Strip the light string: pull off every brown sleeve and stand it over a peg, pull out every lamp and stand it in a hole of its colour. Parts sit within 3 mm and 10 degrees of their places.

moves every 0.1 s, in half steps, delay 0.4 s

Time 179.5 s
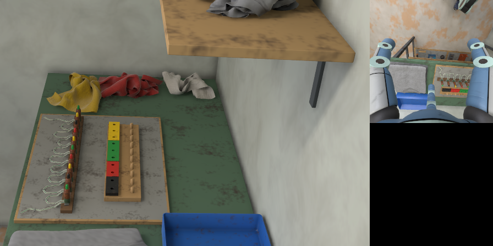C530 R362698545499600501533500594142t500418647i571541647m429541647e301588583

hold
B502502503
B508507511
B516513522
B523520533
B529526542
B534531549
B537534554
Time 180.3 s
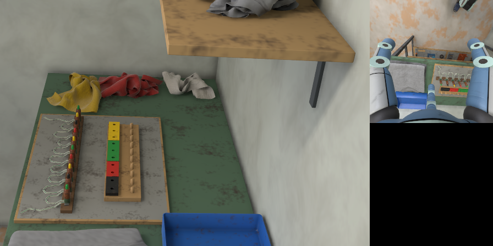C530 R366698548500600501531499595142t500418647i571541647m429541647e303588584

B538535556
B539536558
B538535556
B536533552
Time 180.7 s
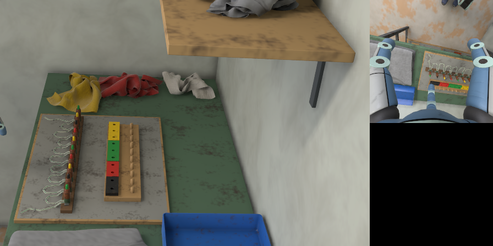C530 R388698568499600501518499598142t500418647i571541647m429541647e319588594

B531528545
B526523538
B519517528
B513511518
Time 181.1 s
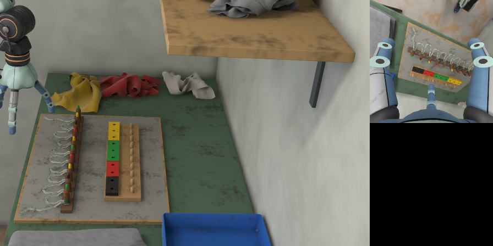C530 R413698598499600500501500600142t500418647i571541647m429541647e340588611

B505504508
hold
hold
hold
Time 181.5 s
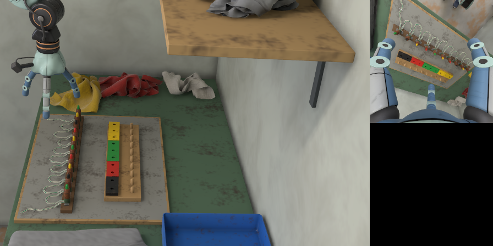C530 R425698618499600500490500600142t500418647i571541647m429541647e352588625

hold
hold
hold
hold
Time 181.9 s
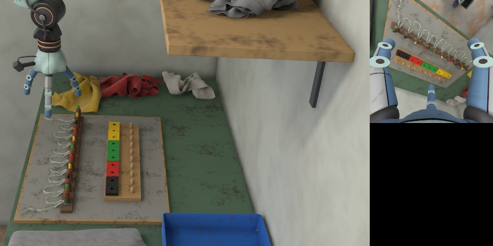C530 R425698618499600500490499599142t500418647i571541647m429541647e354588627

R503502492500502500500t500512500i490494500m510494500
R507502485500506500500
R510504477500510500500t500511500i491495500m509495500
R513508472500512500500t500507499i491495499m509495499
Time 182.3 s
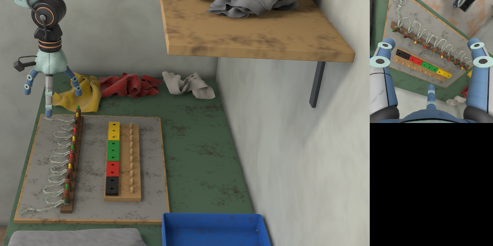C530 R425698618499600500490499599142t500418647i571541647m429541647e354588627

R513510468500512500500t500506500i491495500m509495500
R513512468500512500500t500505500i491495500m509495500
R513512468498514500500t500506500i490494500m510494500
R513516470498514500500t500507500i490494500m510494500
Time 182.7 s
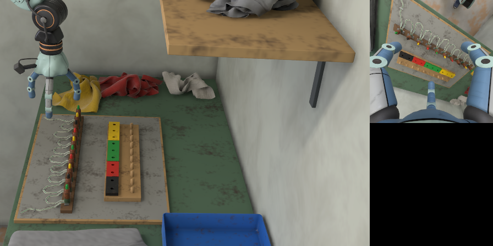C530 R427699615499600501495499600123t500431647i560535647m440535647e355588626

R513520470500512498500t500508500i490494500m510494500
R513522468500514498500t500508500i490494500m510494500
R514526466500514500500t500508500i490494500m510494500
R513530468500512500500t500508500i490494500m510494500
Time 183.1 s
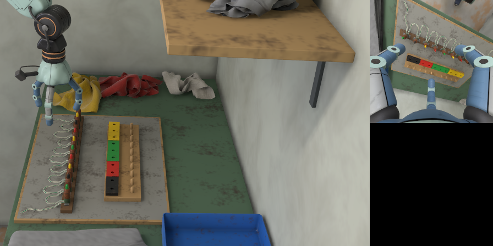C530 R430702608499600500505500600101t500438647i549528647m451528647e359590623

R513534470498512500500t500508500i489494500m511494500
R513536470498514500500t500511500i489494500m511494500
R513540468500514500500t500512500i489494500m511494500
R513544468500512500500t500512500i489494500m511494500
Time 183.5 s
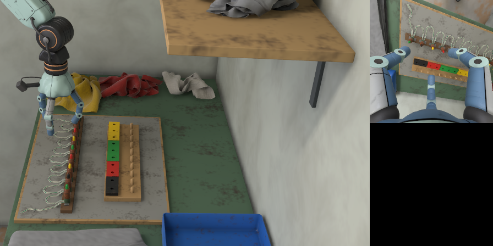C530 R433707601499600501515499599077t500448647i538522647m462522647e365593620

R515548468498512498500t500512500i495497500m505497500
R513552470498512498500t500513500i495497500m505497500
R513554470500514500500t500513500i496498500m504498500
R513554468500514500500t500504499i494496498m506496498
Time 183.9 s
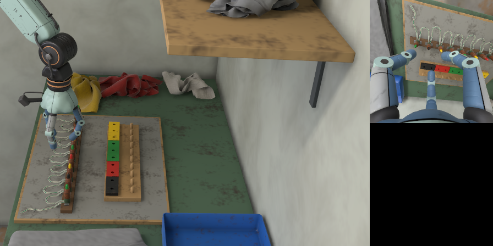C530 R436715594499600501525500597050t500460647i525515647m475515647e371597616

R513554470500512500500t500514494i479488489m521488489
R510550473498510498500t500505498i494496497m506496497
R507538481498508498500t500514495i487492493m513493493
R506524487500506500500t500497503i510506505m490506505
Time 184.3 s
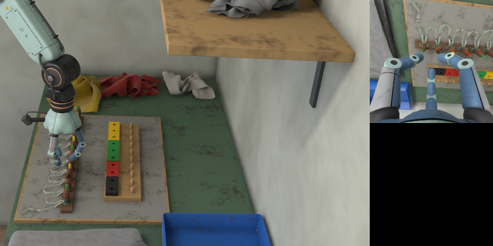C530 R439727587499600500534500594030t500475647i519511647m481511647e379604611

R503512494i510506505m490506505
R500504498
hold
hold
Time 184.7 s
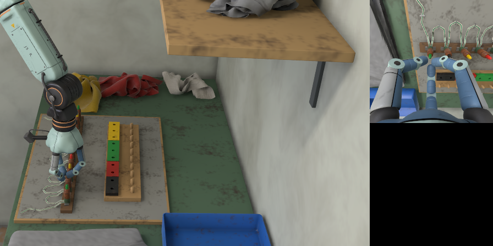C530 R441736582500600500541500591004t500486643i507503641m493504641e385610606

R502512500
R502528500
R502542500
R502546500t500504500i496498500m504498500
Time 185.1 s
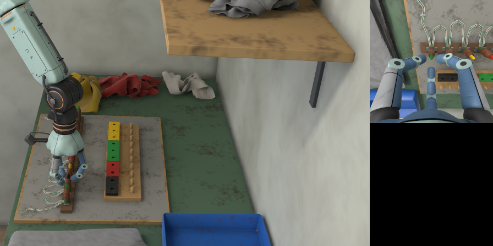C530 R441737581500600500542500591024t500480646i517510646m483510646e387612605

R500538500
R500524500t500504500i495498500m505497500
R500512502t500505500i495497500m505497500
Ri496497500m505497500
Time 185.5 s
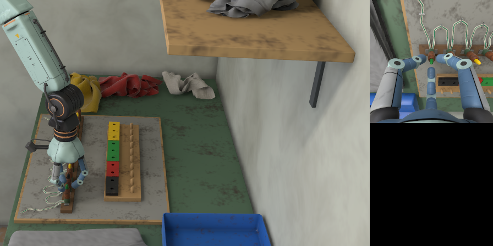C530 R442744581499600500542500591025t500480646i518510647m482510647e389615604

Rt500500501i498498500m500500499
Rt500508496i489494494m511494494
R500498500t500517490i479488485m522488485
R500492500t500520488i475486482m525486482
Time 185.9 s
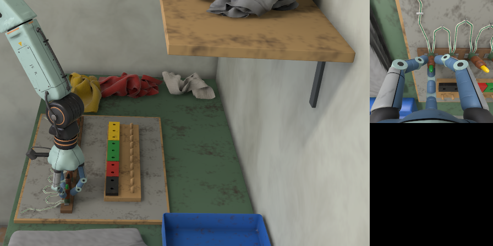C530 R442749581500600500542500591015t500485647i513508647m487507647e392618603

R500482500t500517490i479488485m522488485
R500472500t500518489i477486483m524486483
R498462500t500519489i476485482m524486483
R498464500
R500462500
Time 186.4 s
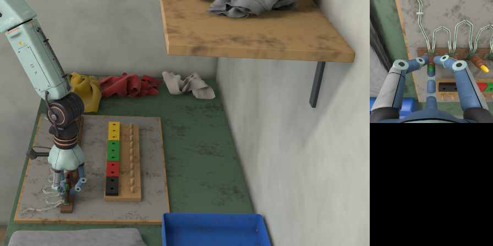C530 R442748581499600500542500591011t500486646i511507646m488507646e392618604

R504462501
R519472505
R536486514
R559500522i476484481m525486482
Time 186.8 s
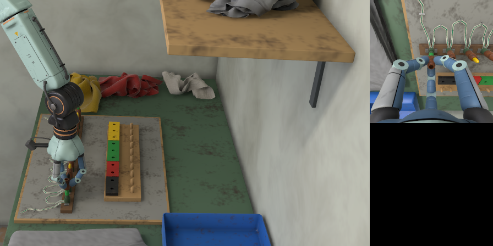C530 R442740581500600500542500591010t500487646i511507646m489506646e388614605

R579510527
R584516530t500520488i475483480
R585518528t500521487i474483479m526485480
R585520528
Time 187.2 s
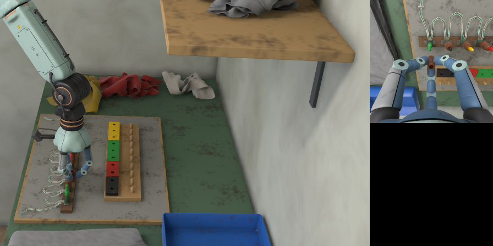C530 R447735583500600500542500591010t500487646i511507646m489506646e388613607

R582520530
R578518529
R571518526
R554518517
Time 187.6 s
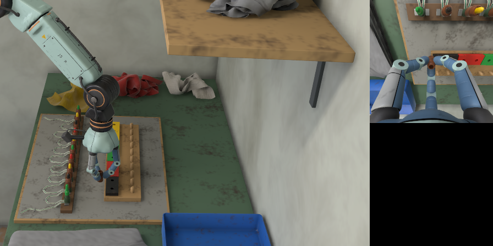C530 R466739590499600500542500591010t500487646i511507646m489506646e397623609

R535518512
R517510505
hold
hold
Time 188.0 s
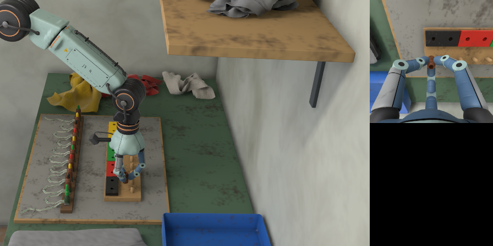C530 R482743596499600500542500591010t500487646i511507646m489506646e406638611

R500500500500500498500
hold
hold
R500512502t500519489i476483481m524487484
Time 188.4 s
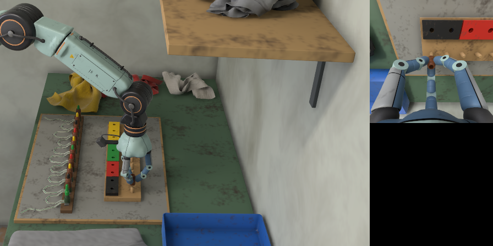C530 R485745597499600500542500591010t500487646i511507646m489506646e409644612

R502524502t500516491i479485484m521489487
R502530502t500514492i482486486m518490489
R502526500t500513493i483487488m516491490
R500520500t500512493i485488489m515492491
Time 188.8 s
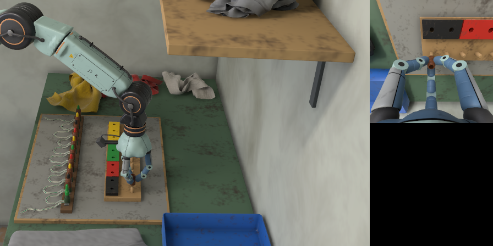C530 R485745597500600500542500591010t500487646i511507646m489506646e409644612

R500512500t500510495i488491492m512494494
Rt500508496i491493494m508496496
R500502500
Ri490494494m507494496
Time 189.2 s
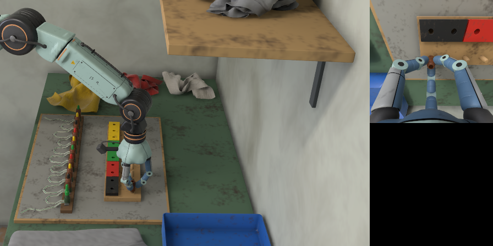C530 R486751597500600500542500591011t500486646i511506646m489506646e410648612

hold
Rt500506497i492496496m505495497
Rt500502499i498498499m502499499
Rt500499500i501500500m499501500
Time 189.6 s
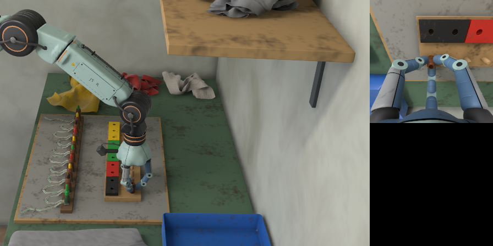C530 R486752597500600500542500591012t500485646i513505646m489507646e410648612

Rt500497500i503501500m498502500
Rt500498500
hold
R500496500t500498500i503502500m496502500
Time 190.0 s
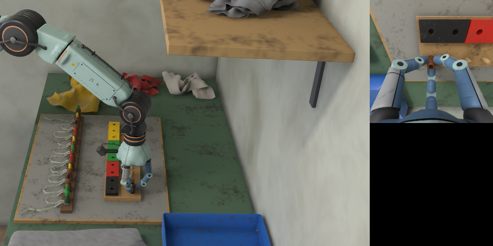C530 R486752597500600500542500591013t500484646i513506646m488507646e410648612

R500476500i503503500
R496456499
R476458498t500499500
R450472496m499500500
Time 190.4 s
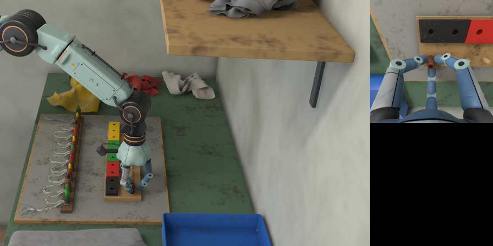C530 R486752597500600500542500591018t500482646i515507646m486509646e410648612

R422480493
R402482494i500501500
R390480494
R390480492
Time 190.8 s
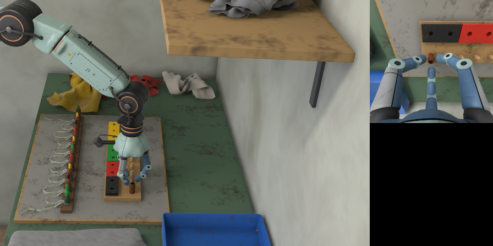C530 R482744597500600500542500591024t500480646i518509646m483510646e408642612

R396482493
R408486495
R430496495
R454504497
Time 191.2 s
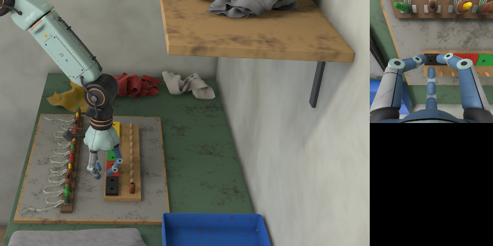C530 R460740595501600500542499591025t500480646i518510646m483510646e398623612

R478506498
hold
R500500500
hold
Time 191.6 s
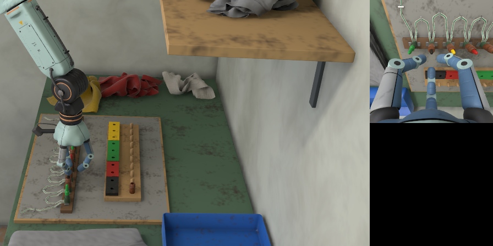C530 R442738594501600500542499591025t500480646i518510646m483510646e387611612

R500502500
R500514500
R500526500
R500536500
R500542500t500504500i496498500m504498500
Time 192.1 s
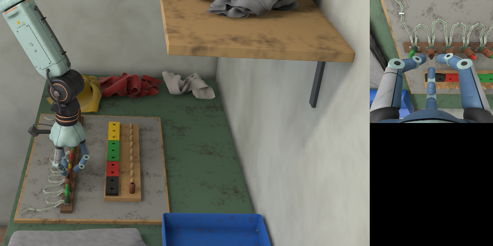C530 R441738594500600500542500591025t500480646i518510646m483510646e386610612

R498534500
R500522500i496498500m504498500
R500512500t500504500i496498500m504497500
Rt500504500i496498500m504497500
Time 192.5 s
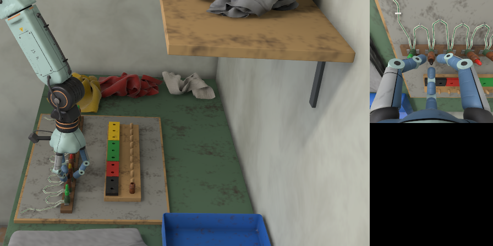C530 R440745594500600500542500591025t500480646i518510646m483510646e389613611

Rt500499500i496497500m502499500
Rt500503498i495497497m505497497
R500496500t500512494i485491490m516491490
R500492500t500520489i476486482m525486482
